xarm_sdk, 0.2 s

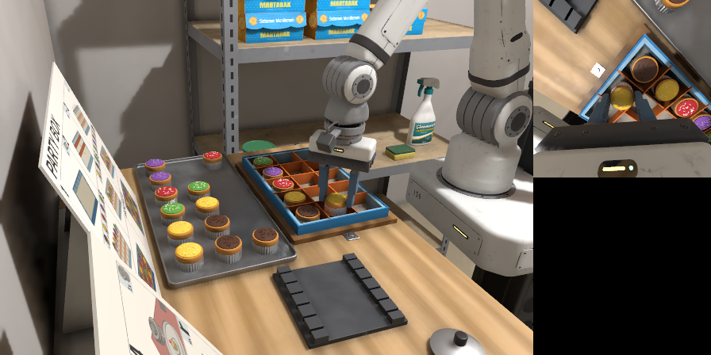R 427 60 831, 0 0 -100, 78 -63 0, 42. Base. Camera 760 723 1250, -25 -85 -46, -96 27 2
arm.set_servo_cartesian([426.9, 59.8, 831.4, 180.0, 0.3, 50.9])
arm.set_gripper_position(324)
base.move(0.0, 0.0, 0.0)

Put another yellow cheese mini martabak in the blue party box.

arm.set_servo_cartesian([427.6, 60.6, 824.2, 180.0, 0.3, 50.9])
arm.set_gripper_position(322)
